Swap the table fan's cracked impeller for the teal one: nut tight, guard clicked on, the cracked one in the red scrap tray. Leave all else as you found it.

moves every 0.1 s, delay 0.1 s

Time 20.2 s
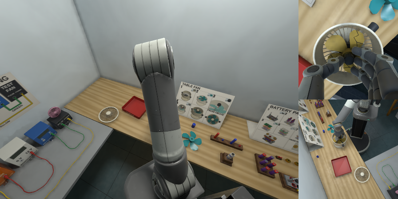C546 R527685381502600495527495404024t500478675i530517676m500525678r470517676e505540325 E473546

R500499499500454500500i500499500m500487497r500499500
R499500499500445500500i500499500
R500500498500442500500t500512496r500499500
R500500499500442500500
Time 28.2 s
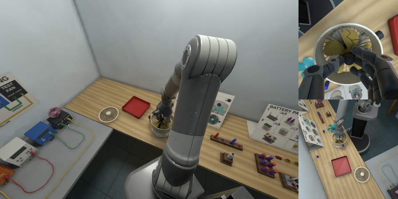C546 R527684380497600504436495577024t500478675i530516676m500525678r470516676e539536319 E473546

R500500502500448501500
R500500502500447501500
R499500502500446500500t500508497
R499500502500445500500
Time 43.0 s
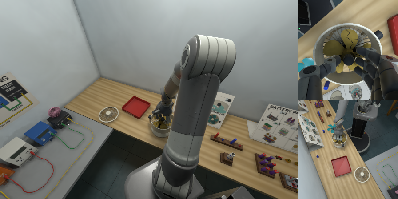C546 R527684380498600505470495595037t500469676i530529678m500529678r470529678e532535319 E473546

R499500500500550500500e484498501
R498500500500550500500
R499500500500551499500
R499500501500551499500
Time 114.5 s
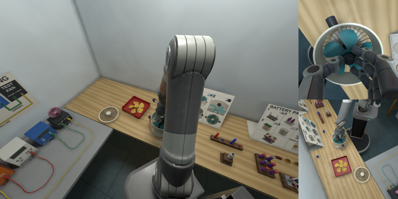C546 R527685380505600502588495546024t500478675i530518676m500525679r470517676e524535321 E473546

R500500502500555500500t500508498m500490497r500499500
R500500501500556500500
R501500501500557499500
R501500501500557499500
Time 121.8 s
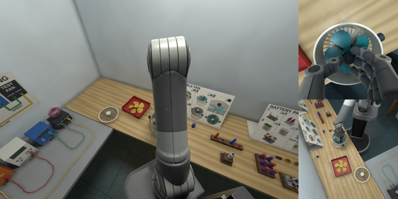C546 R527684381503600495550495414024t500478676i530514677m500525679r470517676e513538324 E473546

Rt500506498m500490497r500501500
hold
Rt500504499m500493498
Rt500502499m500498499
Rt500499500m500501500
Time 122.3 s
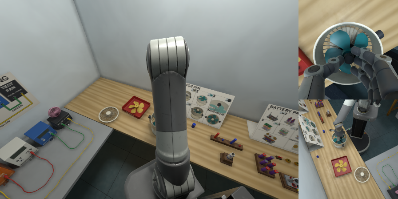C546 R527684381503600495549495413025t500477676i530515677m500526679r470517676e513538324 E473546

Rt500498500i500502500m500502500r500502500
Rt500497500i500503500m500503500r500503500
Rt500496500i500505500m500504500r500505500
Rt500488500i500515501m500510499r500513501
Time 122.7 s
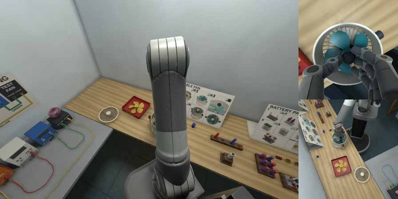C546 R527684381503600495549495413031t500474676i530518677m500529679r470520676e513538324 E473546

Rt500485499i500518501m500510499r500516501
Rt500489500i500515501m500506499r500513501
hold
hold
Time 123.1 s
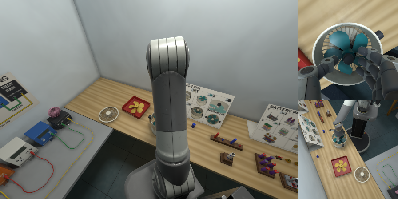C546 R527685381503600495549494413053t500461676i530536678m500537678r470536678e513538324 E473546

Ri500502500
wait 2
R500498500
R500492500
R499486500
R495476501
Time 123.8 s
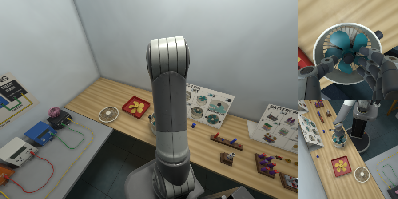C546 R527682381503600495549495413053t500461676i530537678m500537678r470536678e513536322 E473546

R487471504500498500500
R470480510500495500500
R452494515499492500500e488503505
R444503518499491500500
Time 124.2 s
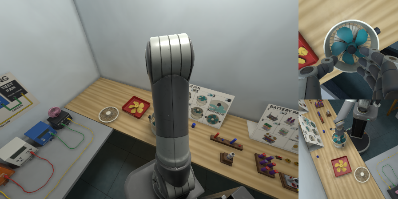C546 R517673384503600496553495416053t500461676i530537678m500537678r470536678e510535318 E473546

R444504518500491500500
R444504517501491500500
R444505517501490501500
R444506517500490501500
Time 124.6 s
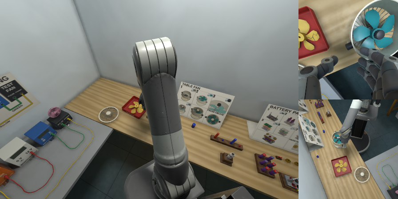C546 R492675392504600496565494424053t500461676i530537678m500537678r470536678e501540324 E473546

R445505517500491501500
R444505517501491501500
R444506517501490501500
R444506517501490501500
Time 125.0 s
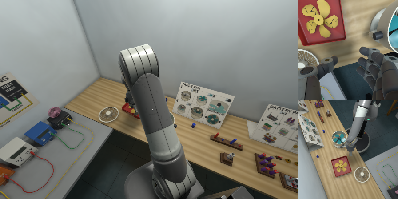C546 R467677399504600496575495434053t500461676i530537678m500537678r470536678e490548330 E473546

R445506518501491501500
R445506518501491501500
R445507517501490501500e479528516
R445508517501490501500
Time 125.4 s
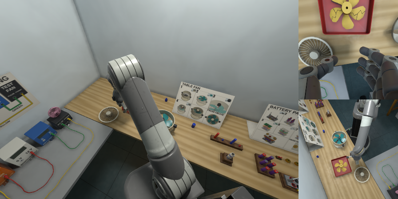C546 R446679406504600497583495445053t500461676i530537678m500537678r470536678e481556335 E473546

R446508517501491502500
R446513517501491502500
R449519516501491501500
R459528513501493501500
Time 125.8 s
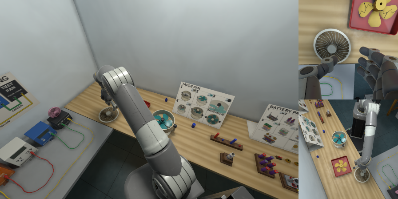C546 R419685414503600498591496459053t500461676i530537678m500537678r470536678e467578343 E473546

R471532510501495502500
R485527506501497502500
R495518503501499501500
R499508501
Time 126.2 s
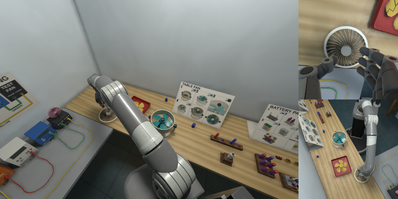C546 R408697418503600498594497465053t500461676i530537678m500537678r470536678e463592346 E473546

R500502500
hold
R501500500
hold
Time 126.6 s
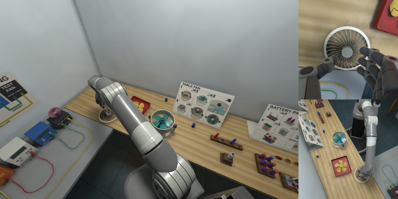C546 R407698418503600499594497465053t500461676i530537678m500537678r470536678e462592346 E473546

hold
R500505500
R499511499
R499520498
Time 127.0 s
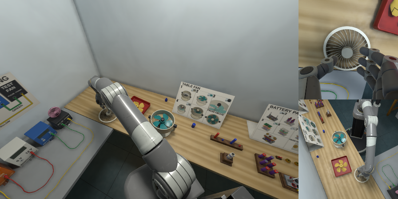C546 R407700418502600499594497465053t500461676i530537678m500537678r470536678e462594347 E473546

R499526498
R499526499
R499521500
R500515500
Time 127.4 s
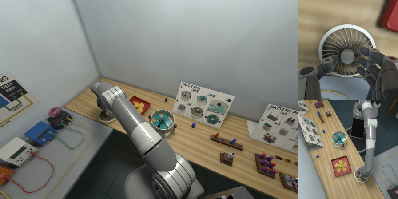C546 R407711417503600499594497465053t500461676i530537678m500537678r470536678e461600348 E473546

R501509500
R500504500
R500501500
hold
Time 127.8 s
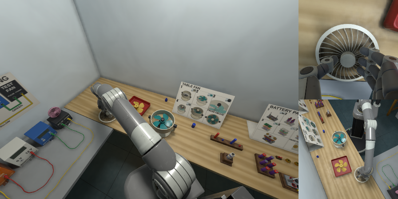C546 R407714417502600499594497465053t500461676i530537678m500537678r470536678e460602348 E473546

Rt500504500i500496500m500496500r500497500
Rt500511500i500489500m500489500r500490500
Rt500504499i500498500m500498500r500499500
Rt500510498i500496499m500495499r500496499
Rt500515495i500493498m500492498r500492498
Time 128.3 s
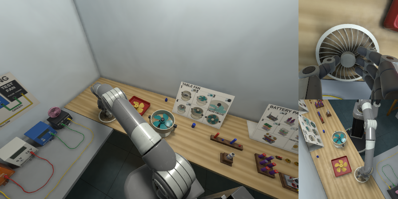C546 R407714417502600499594497465041t500467676i530531678m500531678r470531678e461602348 E473546

Rt500516496i500491499m500491498
Rt500512497i500493499m500491498r500493499
Rt500511497i500496499m500488497r500496500
Ri500497499m500486497r500497500
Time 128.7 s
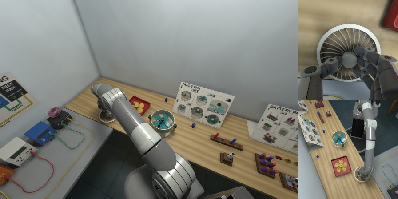C546 R407714417503600499594497465035t500474674i530523676m500532678r470523676e460602348 E473546

Rt500511497m500485497r500497500
Ri500498500
R500497500
R500493500
R500487500t500508498i500500501m500487498
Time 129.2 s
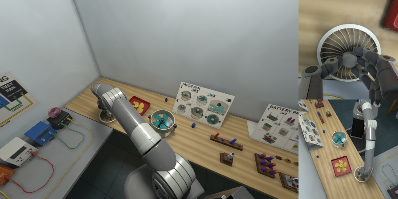C546 R407713417503600499594497465035t500474675i530520676m500533679r470520676e461601348 E473546

R500482500t500506499i500501501m500488498r500501501
R500476500t500505499i500502501r500502501
R500473500t500503500i500503501m500490498r500503501
R500477500t500502500i500503501m500491498r500503501
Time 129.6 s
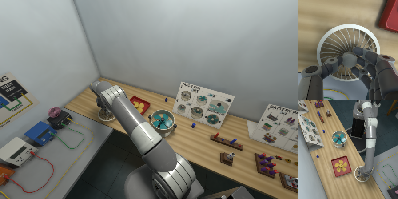C546 R407706417502600499594498465035t500474675i530521677m500532679r470520677e461596347 E473546

R500485500t500501500i500503501m500492498r500503501
Ri500503500r500503500
R500498500t500501499m500493498r500502500
Ri500502500r500502500
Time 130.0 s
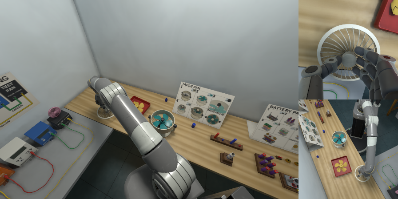C546 R407699417502600499594497465036t500471676i530525678m500531679r470524677e462592346 E473546

Rt500503499m500493498r500501500
R500499500t500506498i500498500m500492498r500499500
R501494500t500511497i500496499m500490498r500496499
R502485500t500514496i500495499m500489498r500495499
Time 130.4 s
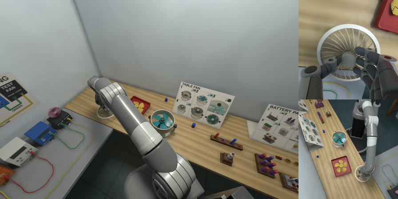C546 R407698417502600499594497465036t500471676i530524677m500530678r470524677e462592345 E473546

R506472498t500512496e509479497
R513463496t500509498
R527460492t500505499i500501500m500489497r500501500
R539465488t500502500i500502501m500490498r500502501
